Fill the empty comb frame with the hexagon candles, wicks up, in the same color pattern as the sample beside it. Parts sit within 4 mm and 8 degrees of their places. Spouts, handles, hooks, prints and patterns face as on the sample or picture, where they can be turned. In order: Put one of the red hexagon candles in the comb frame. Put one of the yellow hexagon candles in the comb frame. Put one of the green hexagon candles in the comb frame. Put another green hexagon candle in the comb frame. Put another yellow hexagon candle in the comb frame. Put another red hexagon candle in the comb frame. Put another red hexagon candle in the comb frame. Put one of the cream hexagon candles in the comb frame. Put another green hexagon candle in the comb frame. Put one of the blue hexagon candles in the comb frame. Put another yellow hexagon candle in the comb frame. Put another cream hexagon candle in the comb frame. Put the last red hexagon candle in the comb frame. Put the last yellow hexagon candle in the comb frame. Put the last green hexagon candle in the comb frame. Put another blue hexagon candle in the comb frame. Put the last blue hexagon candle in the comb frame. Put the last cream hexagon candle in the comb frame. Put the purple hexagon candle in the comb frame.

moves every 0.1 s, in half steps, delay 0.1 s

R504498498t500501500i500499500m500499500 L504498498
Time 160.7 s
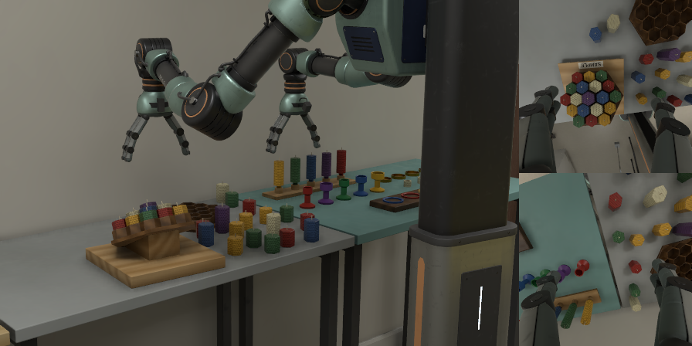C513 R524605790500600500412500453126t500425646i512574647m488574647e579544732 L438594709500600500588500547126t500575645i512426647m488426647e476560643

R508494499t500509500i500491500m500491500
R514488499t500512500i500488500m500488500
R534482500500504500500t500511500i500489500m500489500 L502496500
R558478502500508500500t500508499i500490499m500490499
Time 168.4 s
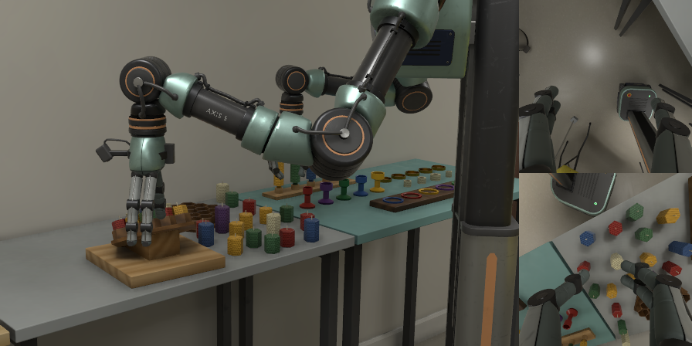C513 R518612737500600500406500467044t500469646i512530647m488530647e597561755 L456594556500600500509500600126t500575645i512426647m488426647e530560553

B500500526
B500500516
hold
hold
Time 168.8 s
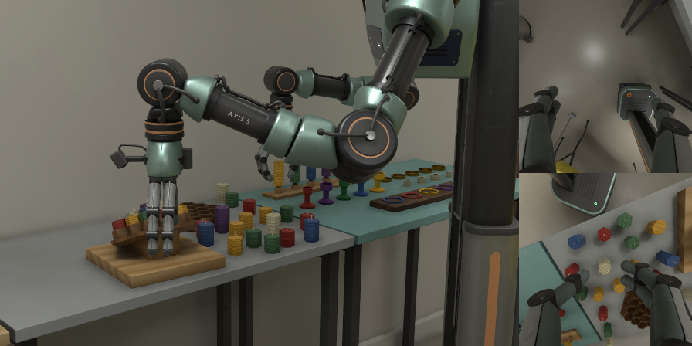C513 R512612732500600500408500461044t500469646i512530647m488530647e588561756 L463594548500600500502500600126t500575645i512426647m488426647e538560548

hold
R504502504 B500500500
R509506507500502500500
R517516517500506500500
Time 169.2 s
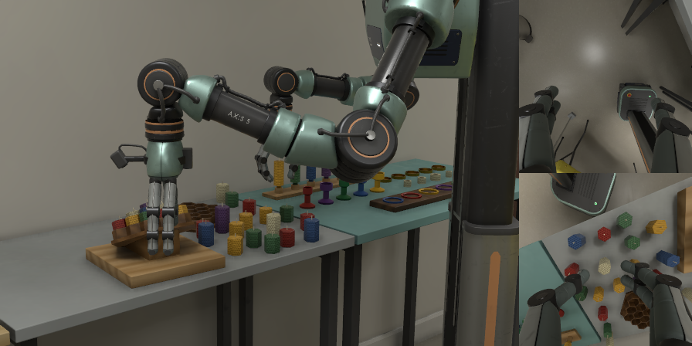C513 R513613733500600500408500461044t500469646i512530647m488530647e588561756 L463594548500600500502500600126t500575645i512426647m488426647e538560548

R526528530500510500500
R539546545500514500500
R548558559500518500500
R555564564500520500500
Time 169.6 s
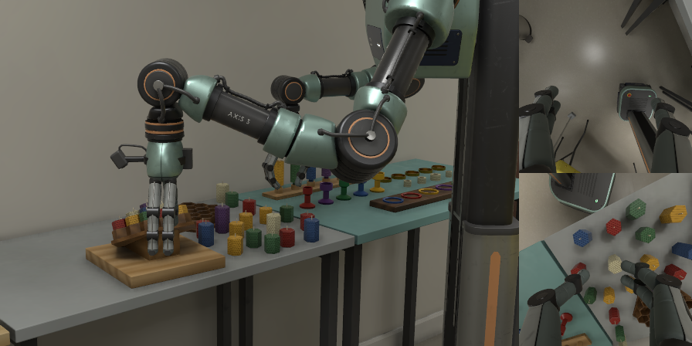C513 R518620740500600500405500469044t500469646i512530647m488530647e593553763 L463594548500600500502500600126t500575645i512426647m488426647e539560548

R555564564500520500500
R548558557500518500500
R542550549500516502500
R531534536500512502500
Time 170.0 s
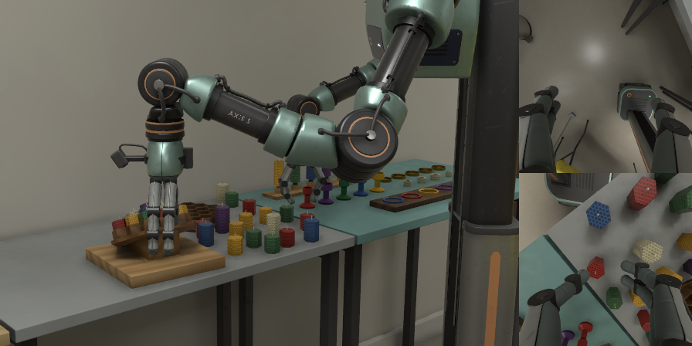C513 R529634753500600500402500482044t500469646i512530647m488530647e597540772 L463594548500600500502500600126t500575645i512426647m488426647e538560548

R522520523500508500500
R511508509
hold
R502500500
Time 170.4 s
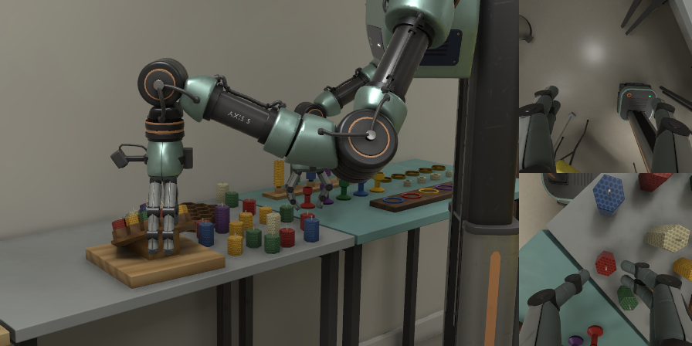C513 R532638757500600500401500487044t500469646i512530647m488530647e598538773 L463594548500600500502500600126t500575645i512426647m488426647e538560548

hold
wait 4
R500498498
hold
R502498498
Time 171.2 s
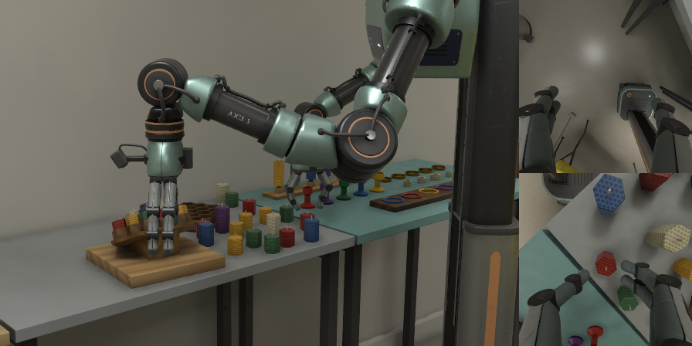C513 R532638757500600500401500487044t500469646i512530647m488530647e598538773 L463594548500600500502500600126t500575645i512426647m488426647e538560548

hold
hold
R502498500500498500500
R502498500500496500500
R502500500502490500500
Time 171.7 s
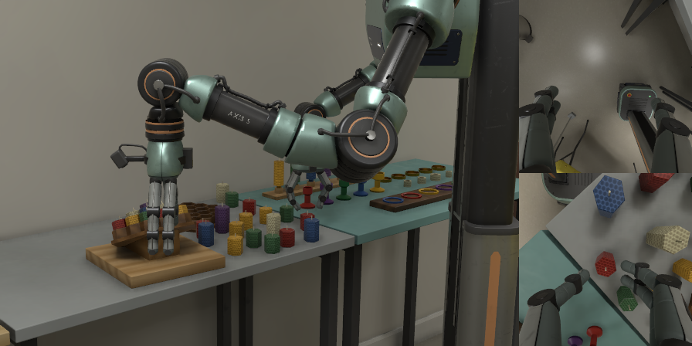C513 R532638757500600500401500486044t500469646i512530647m488530647e598538773 L463594548500600500502500600126t500575645i512426647m488426647e538560548

R502502500502484500500
R502502498500482500500
R502500498500482500500
R502500500500488502500
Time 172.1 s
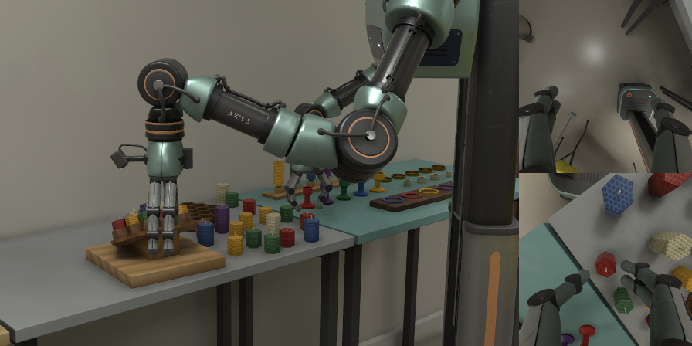C513 R532638757500600500403501475044t500469646i512530647m488530647e599539772 L463594548500600500502500600126t500575645i512426647m488426647e538560548

R500500500500494502500
R502506500
R502514500t500501500i500499500m500499500
R502524500t500505499i500497499m500497499
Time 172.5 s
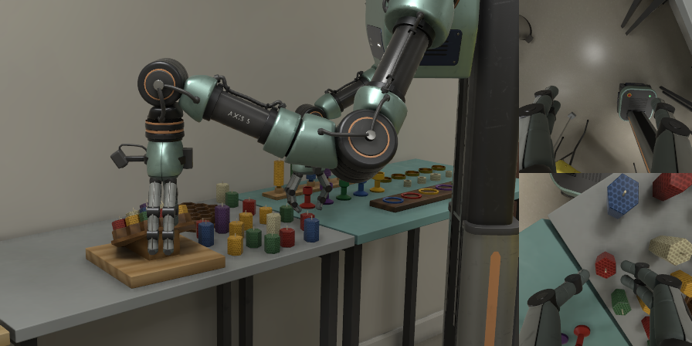C513 R532639757500600500404500471044t500469646i512530647m488530647e599540771 L463594548500600500502500600126t500575645i512426647m488426647e538560548

R502528498500500500500t500504500i500496500m500496500
R502526498t500505500i500495500m500495500
R502518500t500505500i500496500m500496500
R502510500t500505500i500495500m500495500
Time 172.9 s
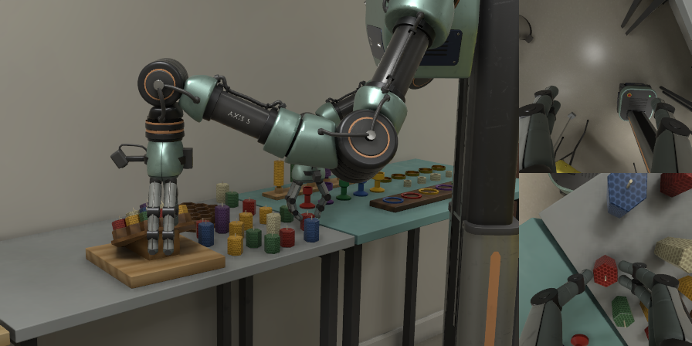C513 R532645757500600500404500471036t500473645i512526646m488526646e601547766 L463594548500600500502500600126t500575645i512426647m488426647e538560548

Rt500510497i500493498m500493498
R498494502t500517494i500487496m500487496
R490488503500502500500t500520492i500486495m500485495
R470474506500508500500t500517494i500488496m500487496
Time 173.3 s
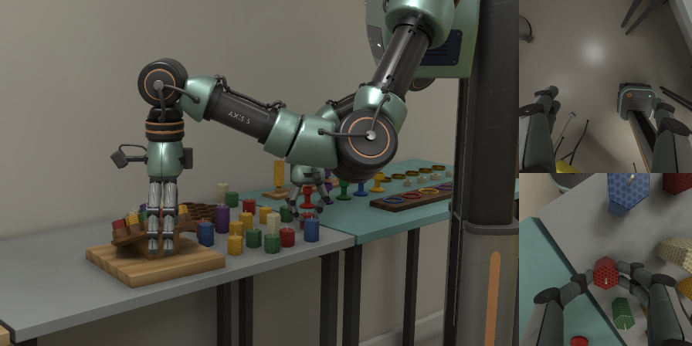C513 R532645757500600500404500471028t500477645i512522646m488523646e601548765 L463594548500600500502500600126t500575645i512426647m488426647e538560548

R451460509500516500500i500488497m500486496
R429450515500522500500t500514495i500489497m500487496
R413452518500526500500t500509498i500493499m500491498
R403462521500528500500t500508498i500494499
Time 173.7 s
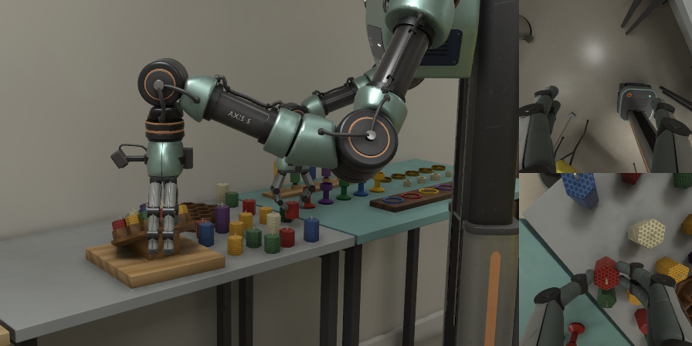C513 R519637760500600500401500484027t500478645i512522646m488523646e594548767 L463594548500600500502500600126t500575645i512426647m488426647e538560548

R401474521500528500500m500492498
R401486521500528500500i500495498m500493498
R399494521500530502500t500507498i500495499
R399498519500530502500
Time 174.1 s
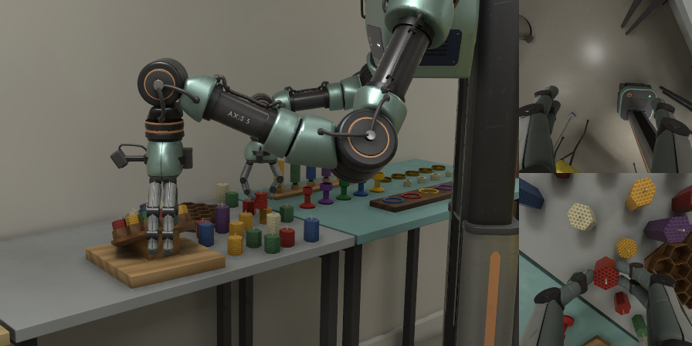C513 R501633764501600500400501502028t500477645i512522646m488523646e579558762 L463594548500600500502500600126t500575645i512426647m488426647e538560548

R403498519502528500500t500508497
R409502518502526500500t500509497i500494498
R421506516502524502500
R445510512502518502500
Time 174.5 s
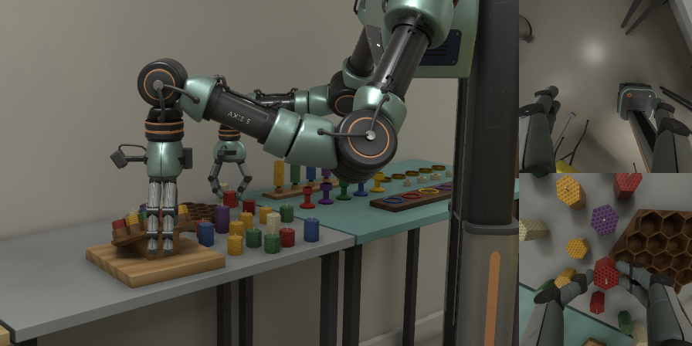C513 R478634768501600500403501525028t500477645i512522646m488523646e557564752 L463594548500600500502500600126t500575645i512426647m488426647e539560548

R464510507500510502500m500492498
R486508503500504502500t500508498i500495499m500493499
R496502502t500506498i500496499m500494499
hold
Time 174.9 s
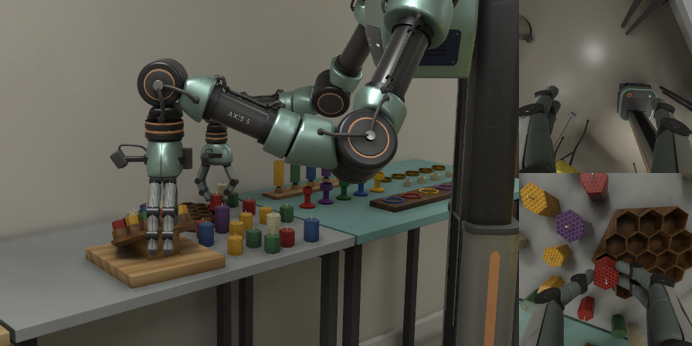C513 R471636769500600500405500531028t500477645i512522646m488523646e546563748 L463594548500600500502500600126t500575645i512426647m488426647e539560548

hold
Ri500497499
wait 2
R502500498500494500500
R502502498500488500500
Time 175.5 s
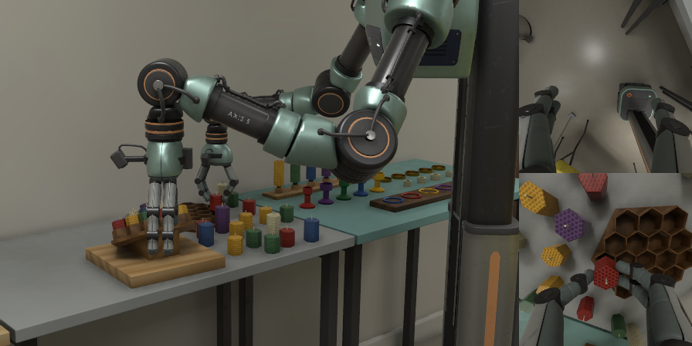C513 R471636770500600500405500531029t500477645i512522646m488523647e546563748 L463594548500600500502500600126t500575645i512426647m488426647e539560548

R502510498500488500500
R502516500
R502520500500498500500
R500520500
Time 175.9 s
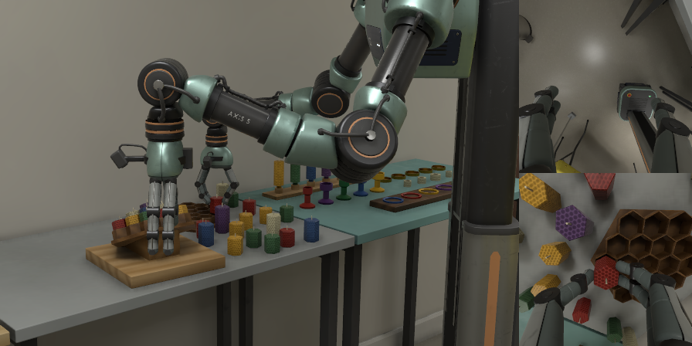C513 R471638769500600500403500525029t500477645i512522646m488523647e546563747 L463594548500600500502500600126t500575645i512426647m488426647e539560548

R502520498
R502518498
R502512500
R502506500
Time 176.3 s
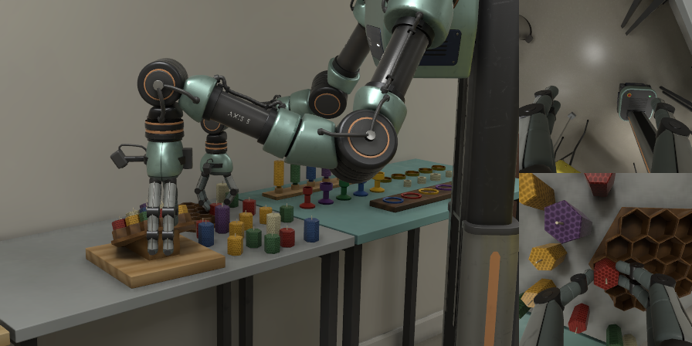C513 R471643769500600500403500524029t500477645i512522646m488523647e544563745 L463594548500600500502500600126t500575645i512426647m488426647e539560548

R502502500
hold
hold
Rt500503499i500498499m500497499
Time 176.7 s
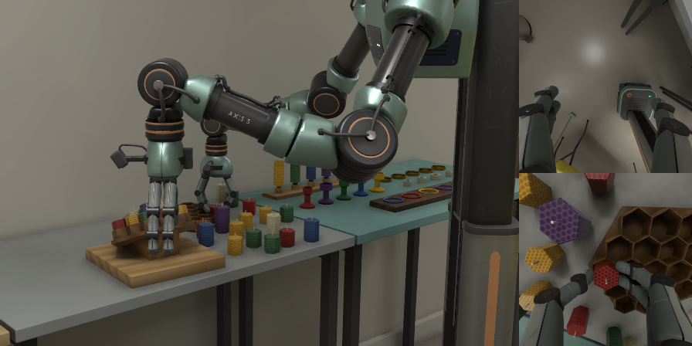C513 R471644769500600500403500524029t500477645i512522646m488523647e543563745 L463594548500600500502500600126t500575645i512426647m488426647e539560548

R502496500t500499500i500499500m500499500
R502494500t500499500i500502500m500502500
R504488502t500498500i500503500m500503500
R508474501500502500500t500497500i500505500m500504500
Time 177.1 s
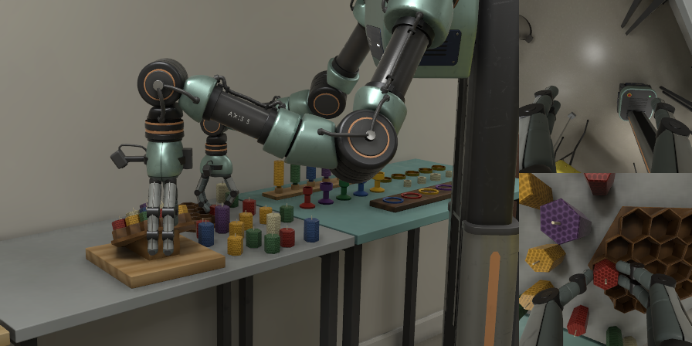C513 R471644769500600500403500524031t500475645i512523646m488524647e544563745 L463594548500600500502500600126t500575645i512426647m488426647e539560548

R516460501500508500500t500495500i500506500m500505500
R530460502500518500500t500495500
R544468505500526500500
R555480506500532500500
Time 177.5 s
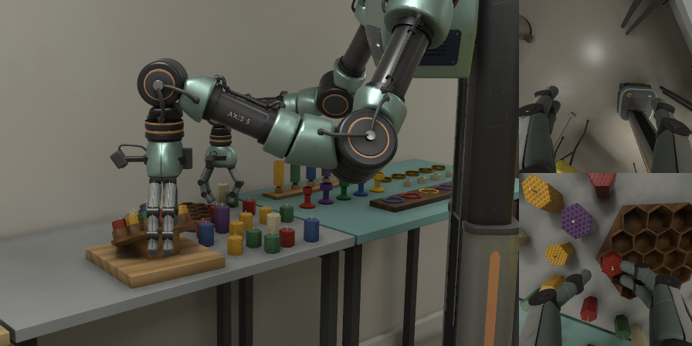C513 R475637770500600500406500533042t500470645i512529646m488529647e549564749 L463594548500600500502500600126t500575645i512426647m488426647e539560548

R561490506500536500500
R565496506500540500500
R565498506500540500500
R562500504498538500500
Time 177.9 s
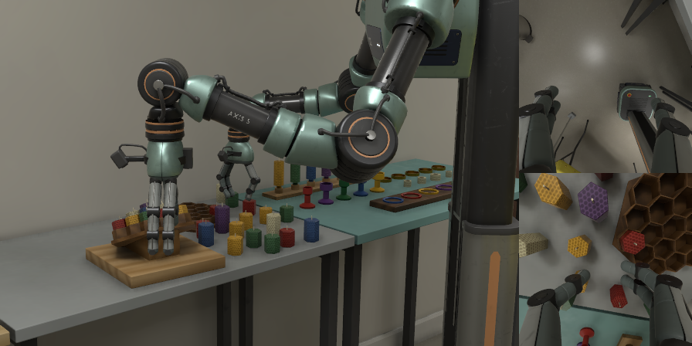C513 R487635771500600501418500557043t500469645i512530646m488530647e563562756 L463594548500600500502500600126t500575645i512426647m488426647e539560548

R562500504498538500500
R559502506500536500500
R554504504500532500500
R540510503498524500500
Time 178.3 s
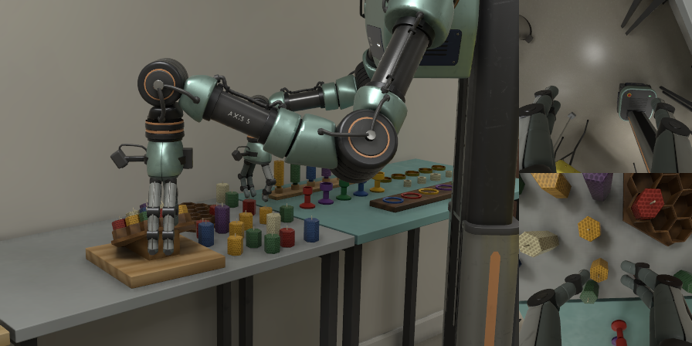C513 R500635772500600501436500577043t500469645i512530646m488530647e575557763 L463594548500600500502500600126t500575645i512426647m488426647e539560548

R528514502500516500500
R514510501500508500500
R504504500
hold
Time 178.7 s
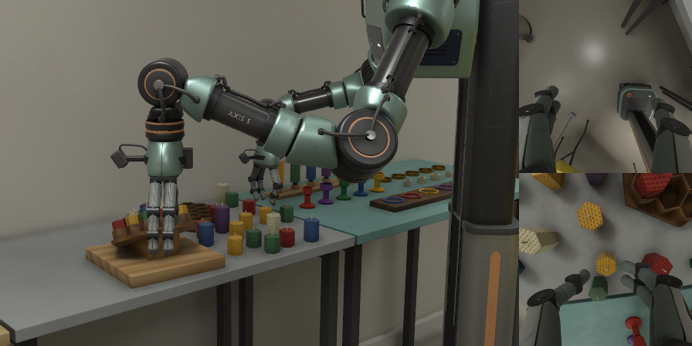C513 R504638773500600500444500583043t500469645i512530646m488530647e580555765 L463594548500600500502500600126t500575645i512426647m488426647e539560548

R502498500
hold
hold
R502506500
R502516500m500499500
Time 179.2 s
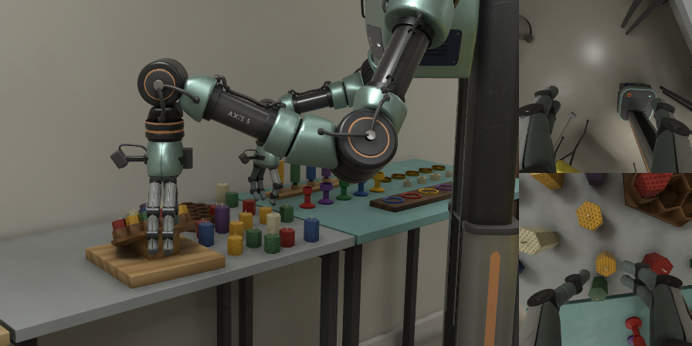C513 R504638773500600500444500583043t500469645i512530646m488530647e580555765 L463594548500600500502500600126t500575645i512426647m488426647e539560548

R500526500t500504499i500497500m500496499
R500532500t500503500
R502528500t500504500i500496500m500495500
R502518498t500504500i500496500m500496500
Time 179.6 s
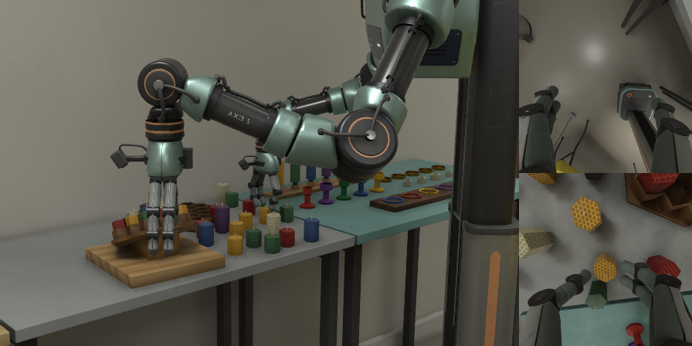C513 R504643773500600500444500583039t500472645i512528646m488527646e579558762 L463594548500600500502500600126t500575645i512426647m488426647e539560548

R502508500t500504500i500496500m500496500
Rt500504500i500496500m500497500
R498496500t500509498i500494499m500493499
R492488497500496500500t500518494i500487496m500486496
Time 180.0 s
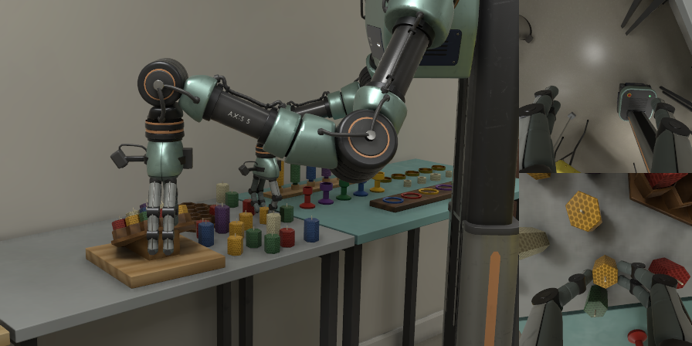C513 R504646773500600500444500583032t500475645i512524646m488524646e578559760 L463594548500600500502500600126t500575645i512426647m488426647e539560548

R476472494500488500500t500523490i500482494m500481493
R461454491500482500500t500519492i500485495m500484494
R443438486500474500500t500518493m500484495
R429432483500466500500t500516495i500486496m500485496
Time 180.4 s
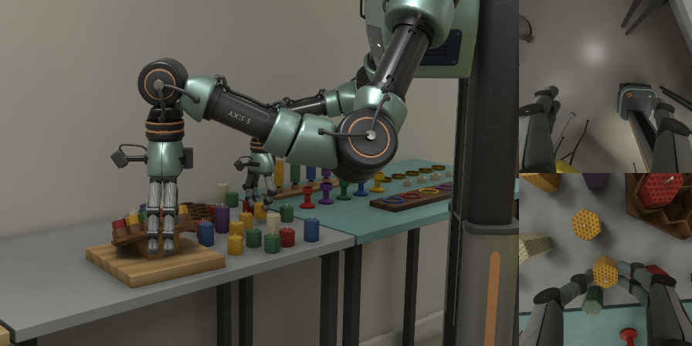C513 R499641772500600500438500578028t500478644i512523646m488522646e575560760 L463594548500600500502500600126t500575645i512426647m488426647e539560548

R420438480500462500500t500515495i500487496m500486496
R423452481500464500500
R421472482500464500500t500514495i500488497m500487496
R423490481500464500500i500489497m500488496
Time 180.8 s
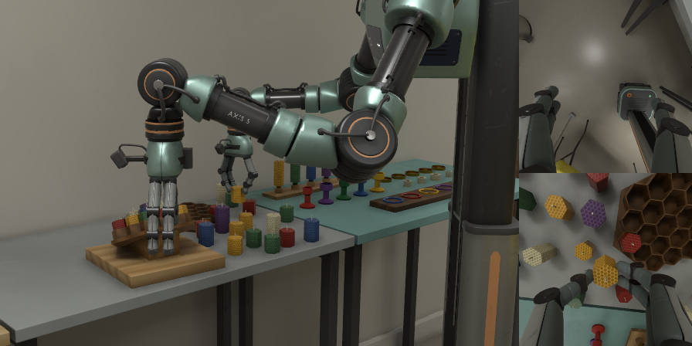C513 R486630768500600500422500563028t500477645i512523646m488522646e562562756 L463594548500600500502500600126t500575645i512426647m488426647e539560548

R427506481500464500500t500513496i500490497m500489497
R437514484502468502500t500512496
R455518487502478502500
R471518492500486500500
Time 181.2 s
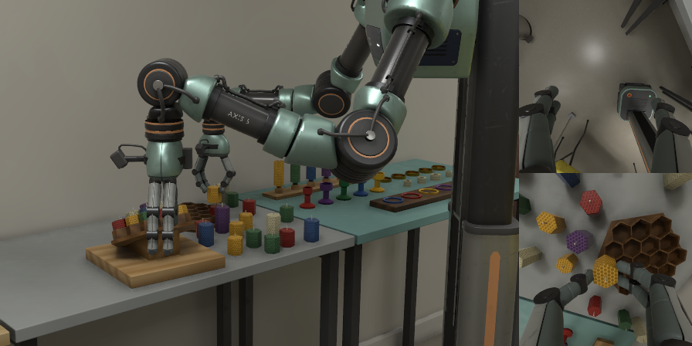C513 R468629764500600500408500538029t500477645i512523646m488522647e545563747 L463594548500600500502500600126t500575645i512426647m488426647e539560548

R488512497500492500500i500491498m500490497
hold
Rt500511497
hold
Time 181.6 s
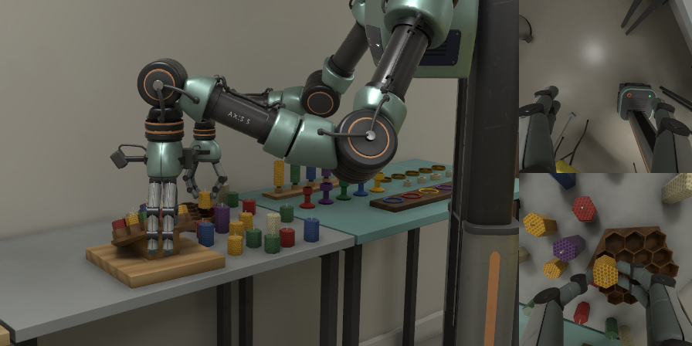C513 R463632763500600500405500531029t500477645i512523646m488522647e540563743 L463594548500600500502500600126t500575645i512426647m488426647e539560548

hold
hold
R502500502t500510497i500492498m500491498
R502504502
